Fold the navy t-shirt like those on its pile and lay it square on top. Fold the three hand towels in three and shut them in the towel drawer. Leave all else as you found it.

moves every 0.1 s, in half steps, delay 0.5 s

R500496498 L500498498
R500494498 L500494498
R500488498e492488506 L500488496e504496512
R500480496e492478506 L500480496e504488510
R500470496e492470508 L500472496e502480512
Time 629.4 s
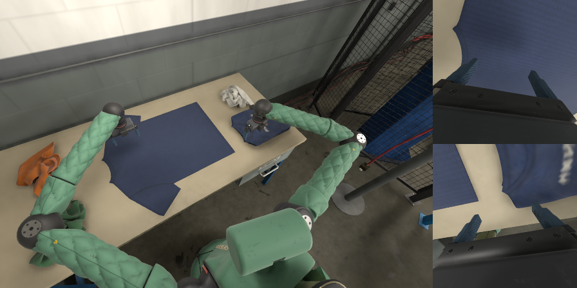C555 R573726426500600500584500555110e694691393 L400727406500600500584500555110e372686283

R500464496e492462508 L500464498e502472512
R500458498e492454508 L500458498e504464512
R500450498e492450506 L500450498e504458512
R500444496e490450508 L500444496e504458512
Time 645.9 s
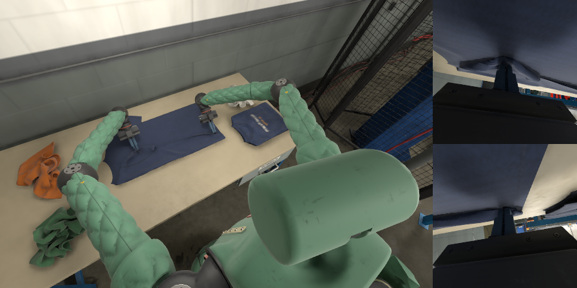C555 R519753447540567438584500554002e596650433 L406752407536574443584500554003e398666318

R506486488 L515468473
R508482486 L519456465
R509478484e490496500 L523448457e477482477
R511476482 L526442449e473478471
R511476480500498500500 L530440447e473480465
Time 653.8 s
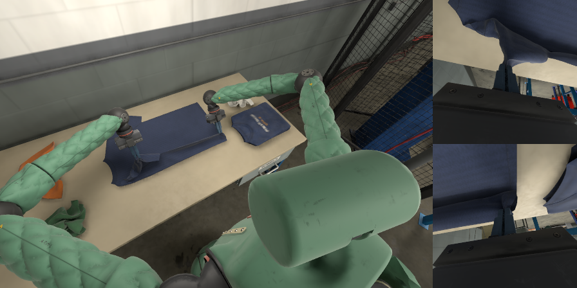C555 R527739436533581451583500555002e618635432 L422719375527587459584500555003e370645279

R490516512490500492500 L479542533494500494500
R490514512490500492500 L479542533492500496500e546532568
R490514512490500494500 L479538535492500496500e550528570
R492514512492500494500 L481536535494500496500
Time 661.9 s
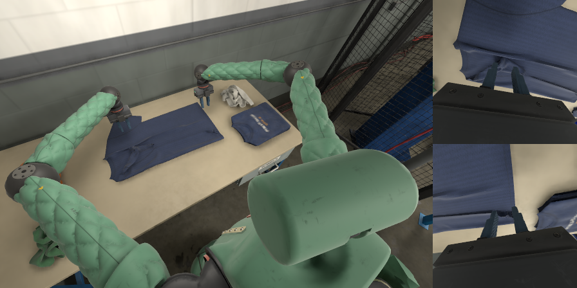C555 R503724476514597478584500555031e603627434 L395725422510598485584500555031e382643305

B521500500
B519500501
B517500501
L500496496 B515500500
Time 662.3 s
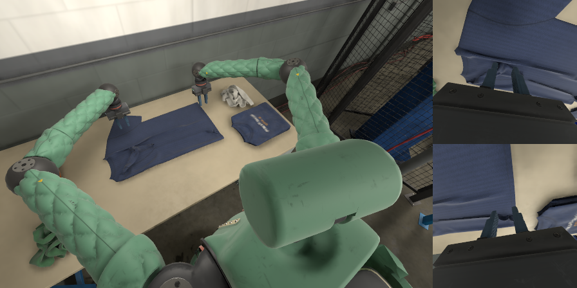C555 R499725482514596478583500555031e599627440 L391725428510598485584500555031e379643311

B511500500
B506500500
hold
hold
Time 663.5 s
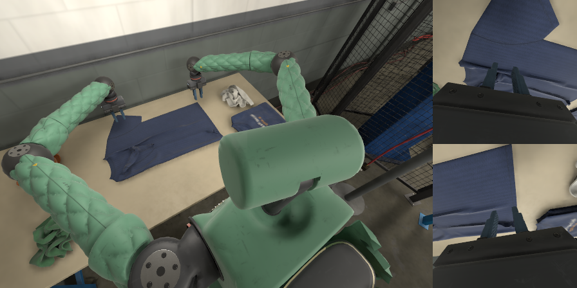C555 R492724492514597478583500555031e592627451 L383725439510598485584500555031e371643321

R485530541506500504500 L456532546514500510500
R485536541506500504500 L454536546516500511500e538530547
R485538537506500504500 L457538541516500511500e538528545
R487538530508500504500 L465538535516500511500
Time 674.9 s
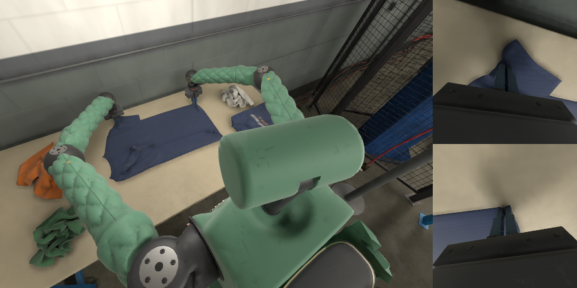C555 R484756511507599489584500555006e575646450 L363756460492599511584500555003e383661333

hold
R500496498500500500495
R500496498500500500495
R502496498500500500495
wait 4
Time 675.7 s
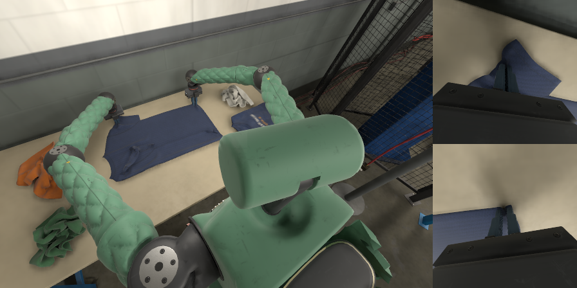C555 R484756511507599488584500555011e576646450 L363756460492599511584500555003e383661333

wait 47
R500498498 L502500496
R502498498502500500500 L502496494502500500500
R504494496 L504490490
R506490492504500502500 L504482488502500502500
R506486488504500502500 L508472486504500502500
R510482486506500502500 L511466482504500502500
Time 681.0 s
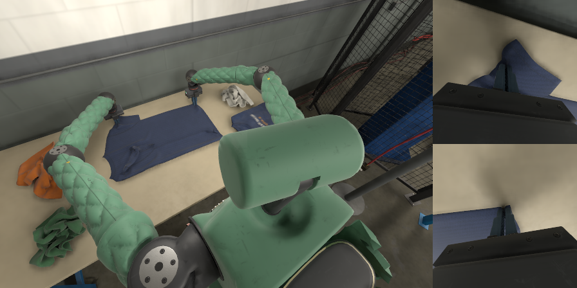C555 R485756511507599488584500555005e576646450 L363756460492599511584500555003e383661333

R509478484506500504500 L511460476504500502500
R509476484508500506500 L513456476504500504500
R511474482508500506500 L513454472506500504500e485484484
R511474478508500506500 L517456469506500504500e483480479
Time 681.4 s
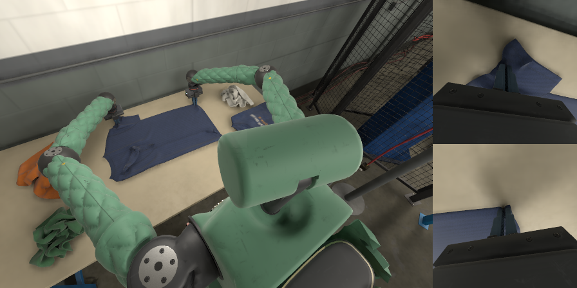C555 R485756510507599490584500555005e578646450 L364755459492599512584500555003e381660330

R511472478510500506500 L517454465506500504500
R509472478512500508500 L517452465506500504500
R511468478512500508500 L519452463508500506500
R511470478510500508500 L519454463508500506500
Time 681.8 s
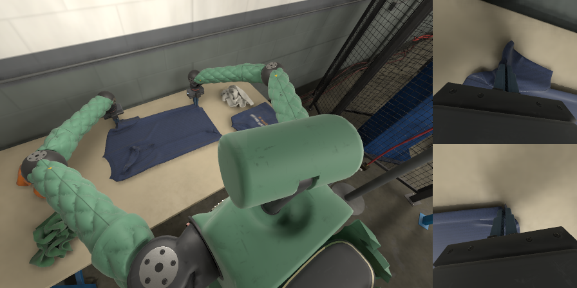C555 R487752507503600495584500555005e584642451 L367746454489598516584500555003e375655323

R513472476510500508500 L519458461508500504500
R513474474512500508500e518488499 L521460459506500504500e487486476
R513478474512500508500 L523466459506500506500e489488478
R515482471512500508500 L523470459508500506500e489494476
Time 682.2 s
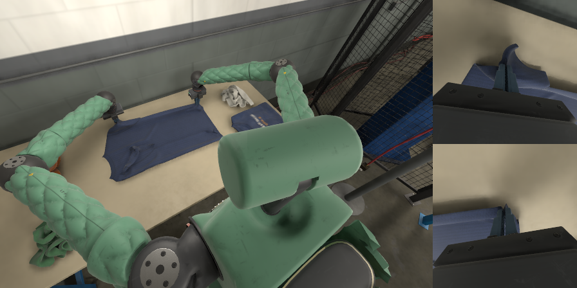C555 R489746503498600504584500555005e594637451 L371737448486597522584500555003e368649314

R519486467514500510500 L522478455510500506500e487500468
R517486463516500511500 L524478453510500506500e487498468
R519490461518500511500 L524482453510500506500e489500470
R517494465518500509500 L524488455510500508500e491504472
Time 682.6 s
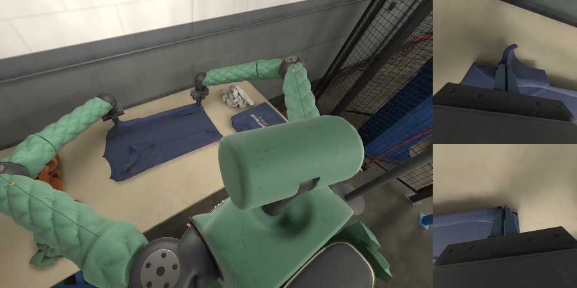C555 R492741498492599512584500555005e603632450 L375728440482595527583500555003e362644304

R515498471516500509500 L523500459510500508500
R511506476514500510500 L521516461510500506500
R509512480512500510500 L521528463510500506500
R507516482512500510500 L521538463510500508500
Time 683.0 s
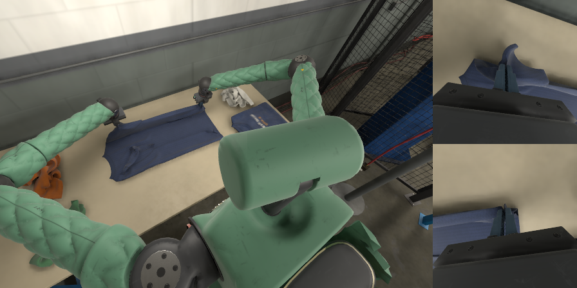C555 R495739491485596523584500555005e613629449 L380724431478591534583499555003e358641295

R507520482514500510500 L521544465510500508500e500530488
R509520482514500510500 L521546465510500508500
R511520482514500510500 L519544465510500508500
R509518480514500510500 L519540465510500508500
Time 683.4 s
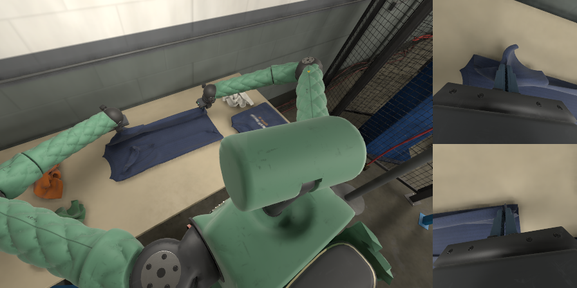C555 R498739486478591534584499555005e621630447 L385725422474587541583499555003e356642286

R509518480514500508500 L521536465510500506500
R509518482512500508500 L521536465510500506500
R509516484512500508500 L519532467510500506500e504530492
R509516482512500508500 L515530469508500506500
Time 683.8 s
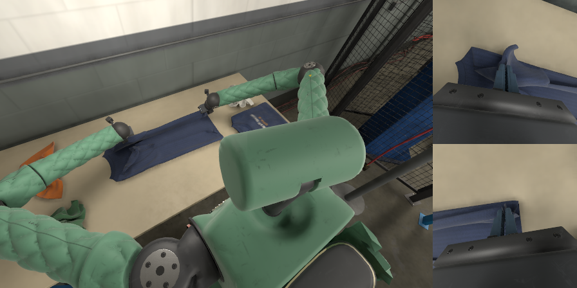C555 R500744482472586543584500554005e625635445 L390735415469583547584500555003e355648281

R507512484510500508500 L513526476506500506500
R508510486508500506500 L511522480506500506500
R506508490508500506500 L509516484506500504500
R506506490506500504500 L507512484504500502500
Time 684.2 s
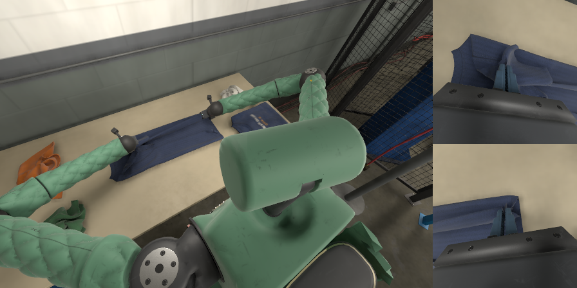C555 R502748479467580551584500554005e630641444 L394743408466577553583499555003e355655276

R504502494504500502500 L506506490
R502500494 L504504492502500502500
R500500496
hold
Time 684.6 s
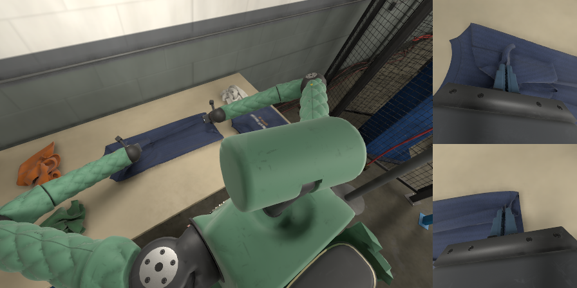C555 R504751476464574556584500555005e633646442 L397749404463573557583500555003e355660273

hold
hold
hold
R500496500 L498494500
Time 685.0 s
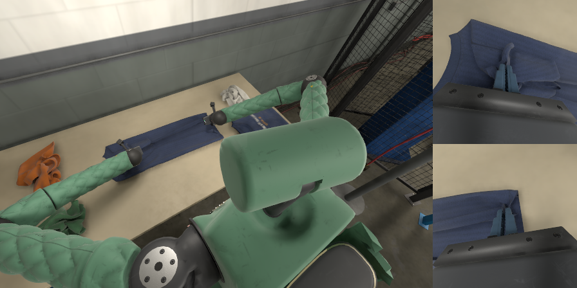C555 R504753475463572558584499555005e634648441 L398750402462572558584500555003e355663272

R500494500e484494507 L496492502498500498500
R498490502498500498500 L494486506
R496486504496500498500 L494480508498500498500
R494482508494500496500 L490474514496500498500
R494480510494500496500 L489470518494500496500e499472526
R490476514494500496500 L485464523494500496500
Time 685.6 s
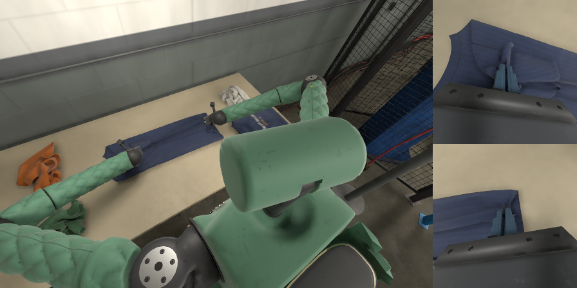C555 R504753475463572558584500555005e634649441 L397750402462572558584500555003e355663272

R491474516492500494500 L483460525492500496500
R489472518490500492500 L481456529492500494500
R489472516490500492500 L479454531492500494500
R487472516490500494500 L477456531490500494500
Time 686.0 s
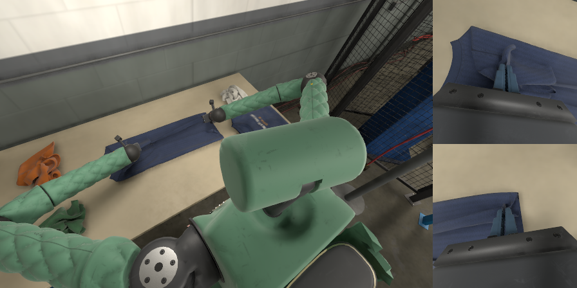C555 R503750477464575556584500555005e633645442 L396746405463574556584500555003e355660273

R489474520488500494500 L479454533490500494500e505470540
R491476520488500492500 L481454533490500494500e505466540
R489474518488500490500 L481454531490500494500e505468536
R489476518488500490500 L479454531490500492500
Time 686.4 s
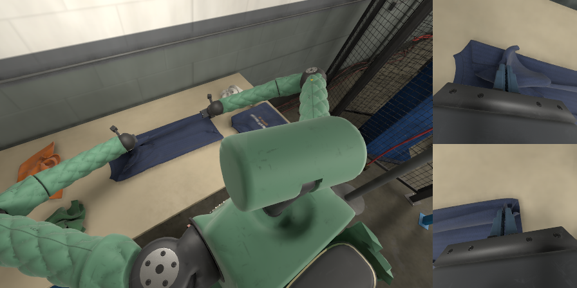C555 R501745481467580551584500555005e630640444 L392738411466578552584500555003e355653277

R491478518490500492500 L481458531492500492500
R491478518490500492500 L481462531492500494500
R489482518488500492500 L481470529490500494500
R489490518488500492500 L481480531492500494500
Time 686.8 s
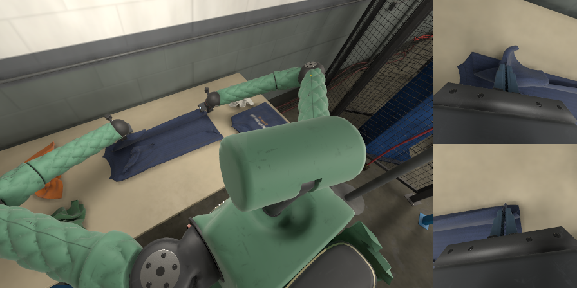C555 R498741485471585543584500555005e626634445 L387729419470583546584500555003e355646282

R489496520490500492500 L481494533492500496500e516500545
R487506522492500494500 L477510535494500498500e518504549
R487514524494500496500e444512512 L475522539496500498500
R487524524494500496500 L473534539496500498500
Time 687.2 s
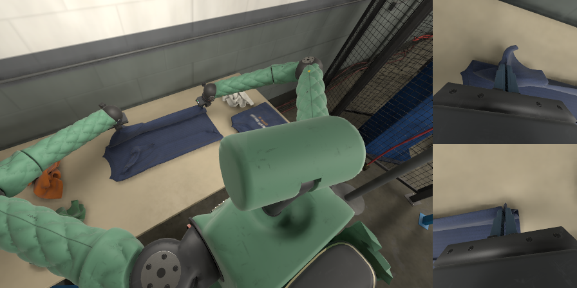C555 R496737490476590536583500555005e621629447 L383721426474588540584500555003e356641287

R485524525494500496500 L475538539498500498500
R489530520494502494500 L479542533498500498500
R489520518496500496500 L483532529498500498500
R494514510498500498500 L489522516
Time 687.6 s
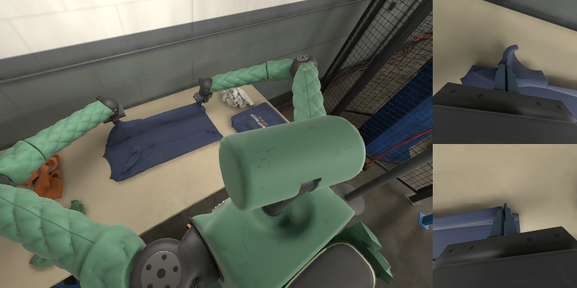C555 R493738495480594529583501555005e615628448 L379722434477591535584500555003e358639295

R498506500502500500500 L496510504
R504496490508500504500 L506500486504500504500
R511492480514500508500 L515498469508500506500
R515490471516500511500 L523498457510500508500
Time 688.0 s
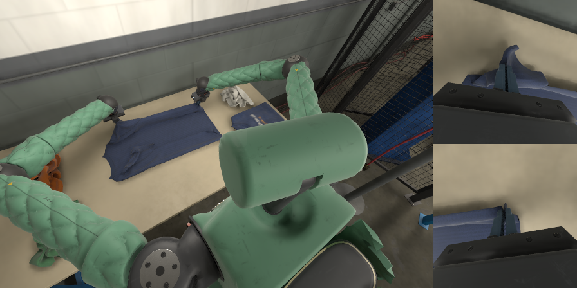C555 R490743500483596524584501555005e607630450 L374730442479592533584500555003e362643303

R515490469516500511500 L526498453510500508500
R515492469516500511500 L524498453510500508500
R513496472516500509500 L523500459510500506500e491510476
R511502476516500509500e512518498 L521508461512500506500e493510482
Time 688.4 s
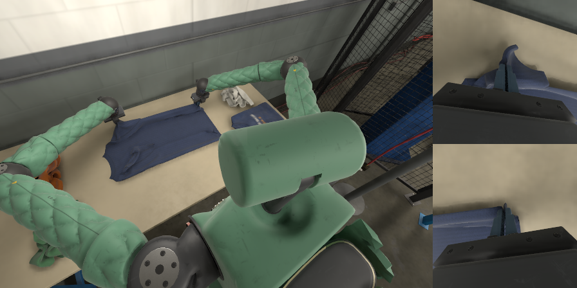C555 R490746501482595527583500555005e605631450 L373733443478591534584500555003e363645305

R509504478514500510500e508518498 L519516463512500508500e495522480
R507504480514500510500e508524498 L519522465512500508500e500528486
R509512480512500510500e508530498 L517526467510500508500e502530490
R509512484510500508500 L515526471508500506500
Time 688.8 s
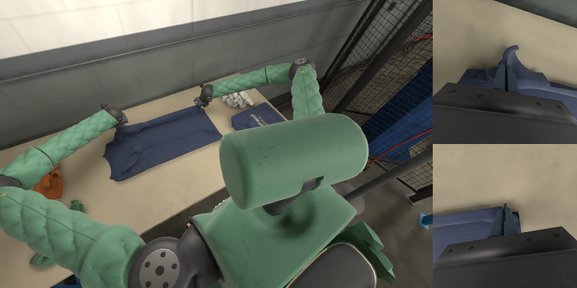C555 R493744495475589538583500555005e614632448 L379733433473587541584500555003e359646296

R508510486510500506500 L513526476508500506500
R504506488508500506500 L509520482506500504500
R504506490506500504500 L507516484504500504500
R502502494504500502500 L506508490504500502500
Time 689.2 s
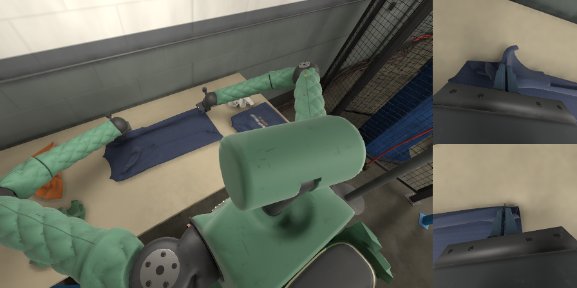C555 R495746491469582547584500555005e620635447 L383737426469582549584500555003e357649289

R502502494502500502500 L504506492
hold
hold
hold
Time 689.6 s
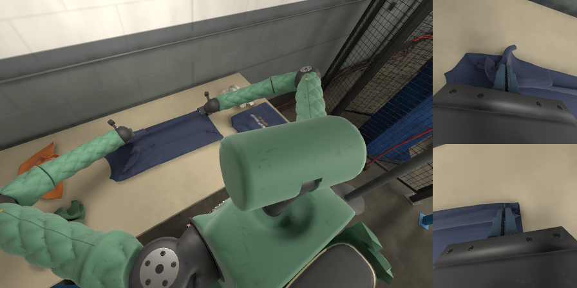C555 R496748488465578552583500555005e624640446 L385743422466578552584500555003e357654285

hold
hold
hold
hold
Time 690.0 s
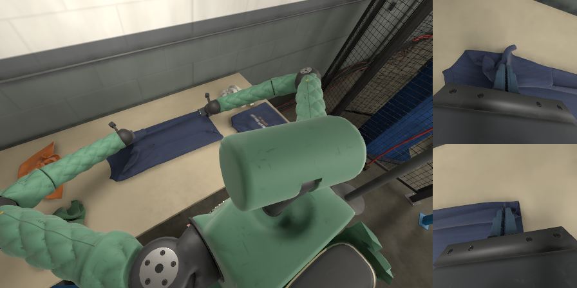C555 R497749487464577553583500555005e625642445 L386744421465577554584500555003e357655284

R504498494502500500500 L502502492502500502500
R506500490504500502500 L506506488
R507504484504500502500 L509512482504500504500
R509504480506500502500 L511514478506500506500
R511506478506500504500 L513520474506500506500e504522498
R509506478506500504500 L513520476506500504500e504518500
R507504484 L509514480e504518500
R506502486504500502500 L508508486502500502500e504516502
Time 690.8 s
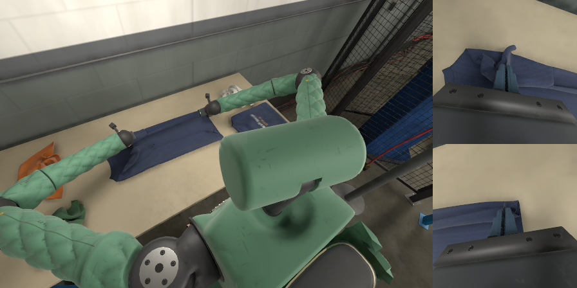C555 R497749487464576554583500555005e626642445 L387745420465576554584500555003e357656283

L504502492502500502500e504512506
R502498496 Le504506510
hold
L498498498
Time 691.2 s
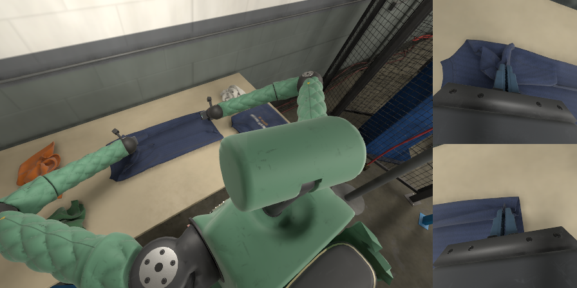C555 R499751483462573557583500555005e629646444 L389749416462573557584500555003e357660280

hold
hold
hold
hold
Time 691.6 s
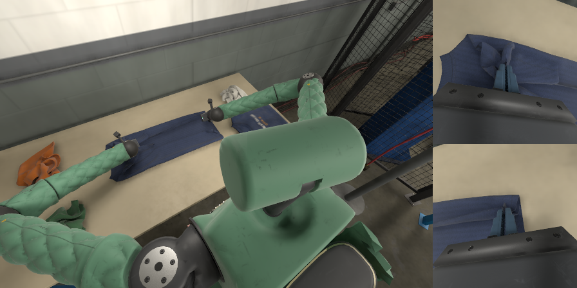C555 R500752481462571559583500555005e630647443 L390751414462572558584500555003e357661279

L500498498
hold
hold
hold
R500496498500500500535 L500498498500500500538
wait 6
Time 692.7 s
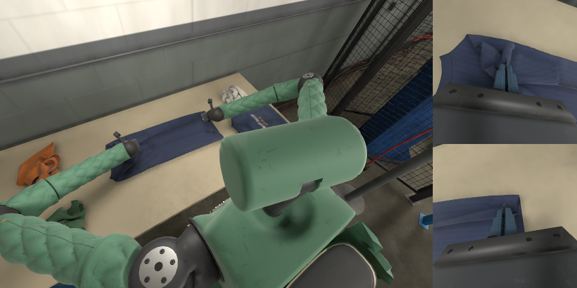C555 R500752481462571558583500555005e630647443 L390751414462572558584500555003e357661279

hold
R502496496 L500494496
R502492494498502498500 L502492494498500498500
R504486492496502498500 L506486490496500498500
R506482488494500496500 L508482486496500496500
R511476484492500494500 L509474482494500494500
R511468478490500494500 L511466480490500494500
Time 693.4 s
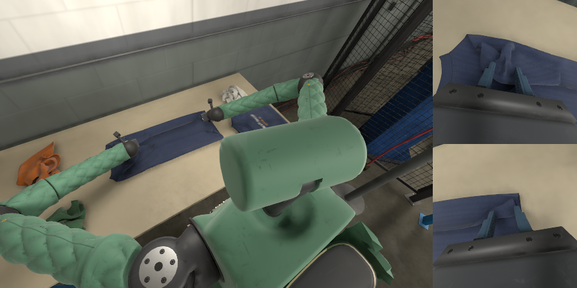C555 R500752481462572558583500555040e630647443 L390751414462572558584500555041e357661279

R513460474488500492500 L511458480486500492500e494466508
R515454469482500489500e492452506 L509454480482500489500e494458510
R511448462475500485500 L507448480477500483500e494452510
R504442452471500481500 L503442478471500481500e496450514
